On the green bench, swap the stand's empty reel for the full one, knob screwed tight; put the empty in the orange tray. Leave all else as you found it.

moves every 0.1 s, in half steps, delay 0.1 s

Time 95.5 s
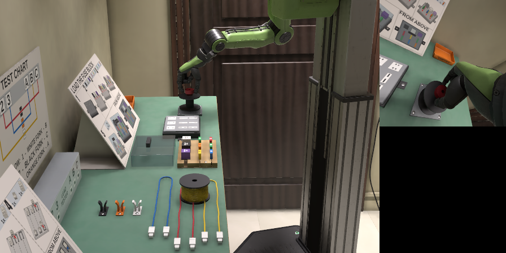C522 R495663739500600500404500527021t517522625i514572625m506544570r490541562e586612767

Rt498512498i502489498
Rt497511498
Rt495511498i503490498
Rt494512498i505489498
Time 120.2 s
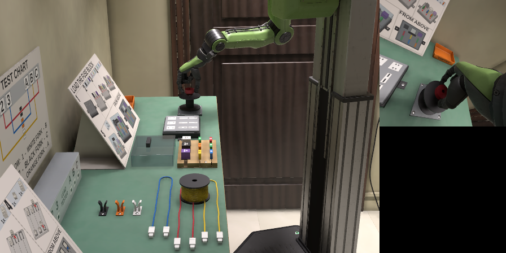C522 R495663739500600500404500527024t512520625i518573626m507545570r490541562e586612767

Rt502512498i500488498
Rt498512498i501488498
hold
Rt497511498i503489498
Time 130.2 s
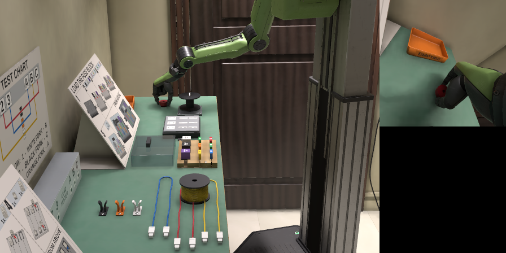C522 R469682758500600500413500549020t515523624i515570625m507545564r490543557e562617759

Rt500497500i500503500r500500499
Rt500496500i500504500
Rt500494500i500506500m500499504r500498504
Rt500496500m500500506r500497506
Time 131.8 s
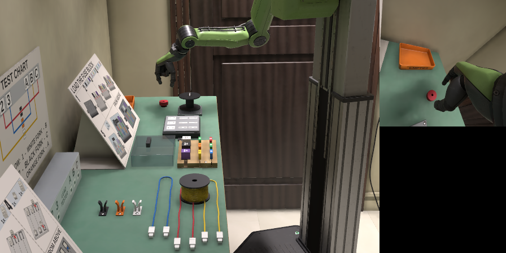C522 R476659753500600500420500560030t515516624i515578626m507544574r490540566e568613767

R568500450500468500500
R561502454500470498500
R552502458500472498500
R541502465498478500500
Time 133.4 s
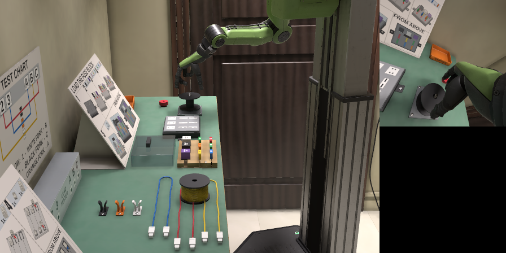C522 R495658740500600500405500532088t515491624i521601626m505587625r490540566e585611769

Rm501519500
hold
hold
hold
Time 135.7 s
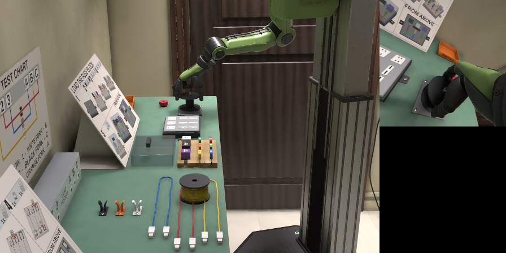C522 R496670740500600500403500522079t515500624i523593625m506594625r490540566e587613765

Ri500495500m500495500
Ri501500500m500495500
Rm500495500
Ri500502500m500495500
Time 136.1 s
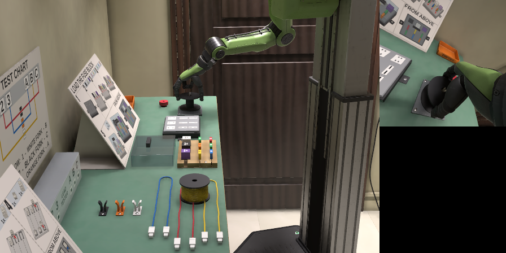C522 R495670740500600500403500522076t515499624i524591625m506588625r490540566e587613765

Rm500495500
Rm500495500
Rt500505501i500497501m500499500
Rt500513501i500494500m500497499r500500497
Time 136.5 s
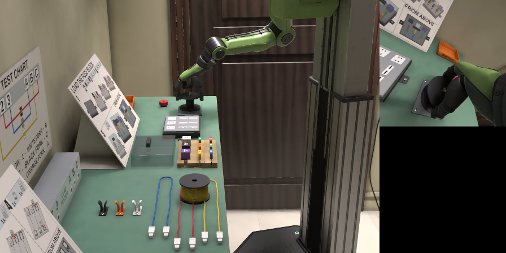C522 R495670740500600500403500522074t515499624i524592625m506584625r490540566e587613765

Rt501519501i500491501m500494499
R500496500i499492500m500492498r500500497
R500484500500502500500t501518500i499491500m500492499r500500497
R498470500500506500500r500500497
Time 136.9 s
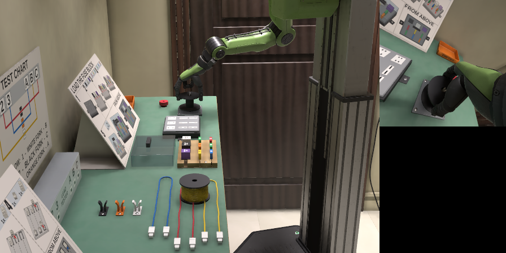C522 R496669740500600500403500523069t515502625i523589625m506582624r490541562e587613765

R498454500500510500500r500500497
R498442500500514500500t500517500r500500497
R496430501500518500500
R490426500500522500500r500501497
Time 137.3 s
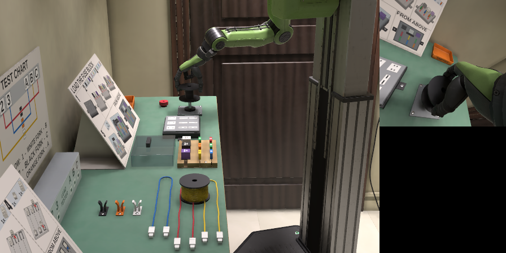C522 R495657740500600500406500533067t515503625i523589625m506581625r490541559e584611769

R458444506500524500500
R425470512500524500500
R404492513500520500500r500501499
R397502515500512500500
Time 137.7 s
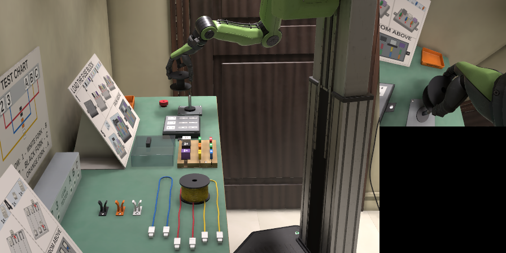C522 R482650741500600500412500548067t514503625i523589625m506581625r490542556e569616763

R395508518502508500500
R396508520
R396508520500502502500
R396508520500500502500
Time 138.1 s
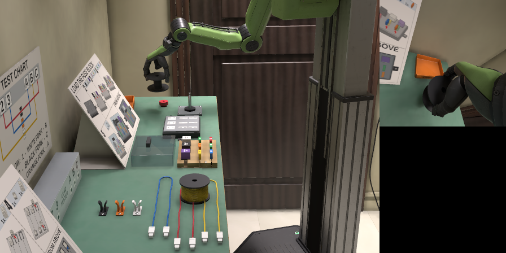C522 R459652745500600500414500552067t514503625i523589625m506581625r490542556e550617755

R396510520500498502500
R398510519500496502500
R403510518500494502500
R411512516500492502500
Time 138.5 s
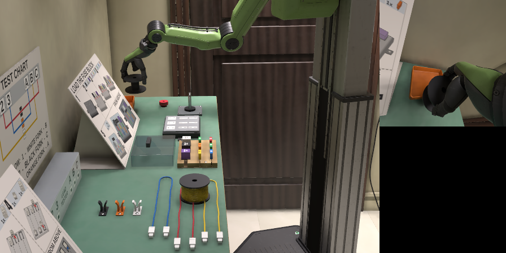C522 R437654748501600500413501549067t514503625i523589625m506581625r490542556e532612747

R428516516500492502500
R444518514500494502500
R459522510500494502500
R473524507500494502500
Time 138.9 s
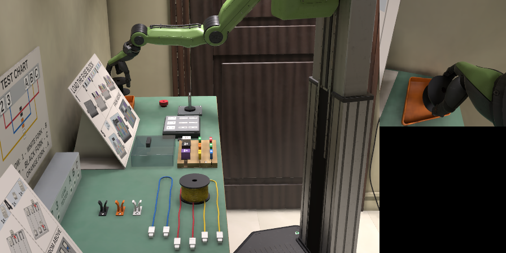C522 R424658750500600500411500545067t514503625i523589625m506581625r490542556e520605742

R484526504500494502500
R491524504
R497514503
Rt502516500i500491501m500496500r499501500
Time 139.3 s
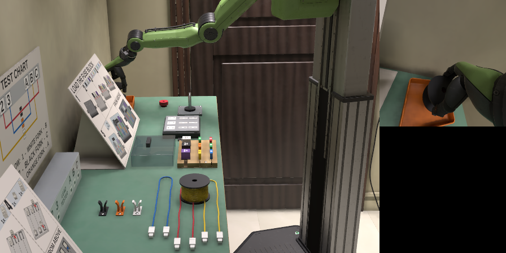C522 R421663751500600500410500543067t514503625i523589625m506581625r490542556e517603740

hold
hold
hold
R502514500500498500500
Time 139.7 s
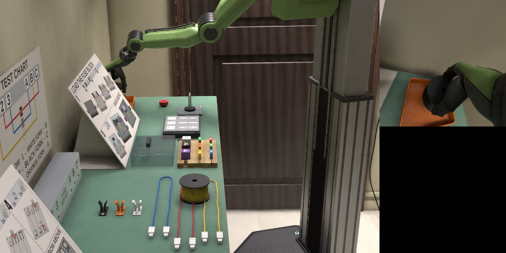C522 R421663751500600500410500543067t515503625i524590625m506581625r489543556e517603740

R504530499500496500500
R505540497500494500500
R505542497
R506534499500496500500
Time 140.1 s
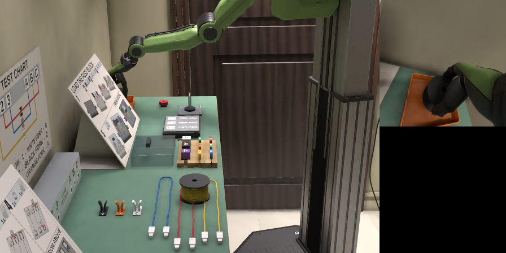C522 R422671750500600500408500540067t515503625i524590625m506581625r489543556e516602739

R504522499
R502510500
hold
hold
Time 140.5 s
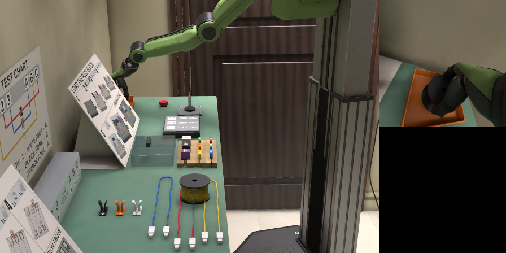C522 R422674750500600500408500539068t515503624i524590625m506581625r489543556e515602738

Rt501507500i499495500m500497499
Rt500499500i500499500m500499500
Rt500499500i500502500m500502500
Rt500498500i500503500m500503500
Rt500498500i500504500m500504500
Rt500493500i500508500m500513500r500499502
Rt500490500i500508501m500520500r500499505
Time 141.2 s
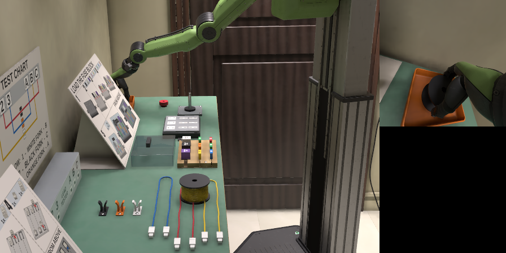C522 R423674750500600500408500539075t515499624i524594625m506585625r489543556e515602738

Rt500494500m500515500
Ri500502500m500506500r501499505
Rr501499505
R500490500r500499504
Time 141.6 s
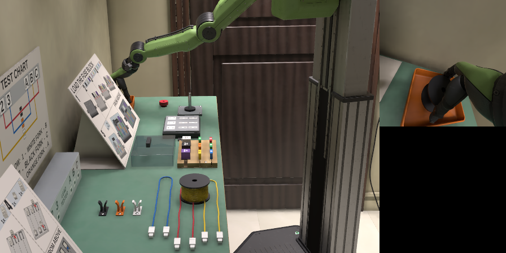C522 R423674750500600500408500539095t515492624i524602626m506602625r490542562e515602738

R500476500500502500500r500499503
R500452498500506500500
R500428498500508500500
R506414492500508500500
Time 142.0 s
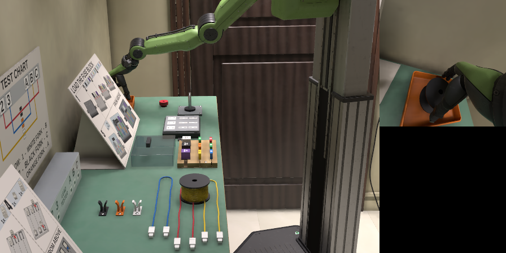C522 R422667750500600500409500541095t515492624i524602626m506602626r490540566e518604740

R518414479500506500500
R532426463
R547442447500496498500
R557458432500488498500
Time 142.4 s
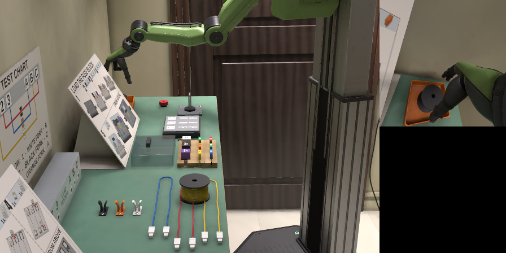C522 R428649745499600500410499544095t515492624i524602626m506602626r490540566e525609743

R566468424500482498500
R569472419500478498500
R569474419500476498500
R568474417500474498500
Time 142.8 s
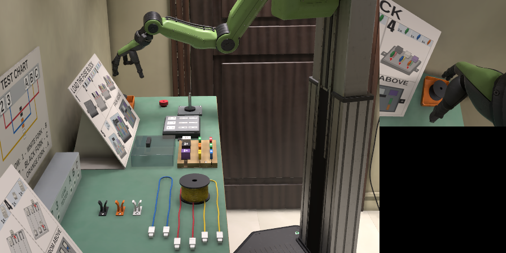C522 R444641728499600500404499530095t515492624i524602626m506602626r490540566e536616740

R568474417500470498500
R568474417500468498500
R568474417500468498500
R567476420498466499500
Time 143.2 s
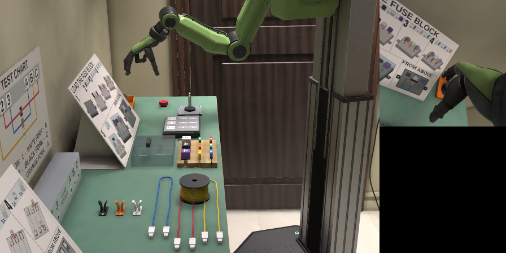C522 R457636714499600501401499511095t515492624i524602626m506602626r490540566e545621732

R560478427500468498500
R549482439500472498500
R536486454500478498500
R521492470500486500500
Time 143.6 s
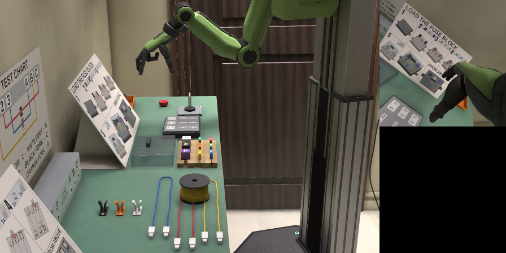C522 R469631700500600500401500489095t515492624i524602626m506602626r490540566e551624722

R509498485
R503500495
hold
hold
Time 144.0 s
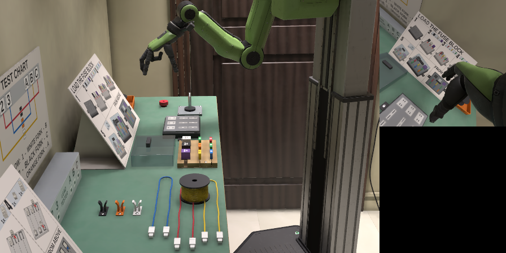C522 R471630698500600500401500485095t515492624i524602626m506602626r490540566e552624721

hold
R500500498500500500500
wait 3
B500500505
B500500515
B500500527
